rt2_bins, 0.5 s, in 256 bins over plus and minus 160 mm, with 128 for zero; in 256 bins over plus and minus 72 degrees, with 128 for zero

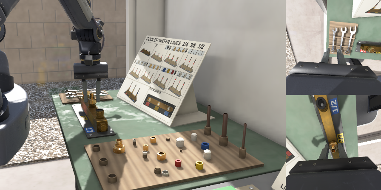R 381 155 854, 0 0 -100, -99 15 0, 30. L 409 492 950, 0 0 -100, 0 -100 0, 24. Base. Camera 195 -843 1131, 34 91 -26, 94 -35 1

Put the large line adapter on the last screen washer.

0 128 128 128 128 128 128 156 128 128 128 128 128 128 200 128 128 128
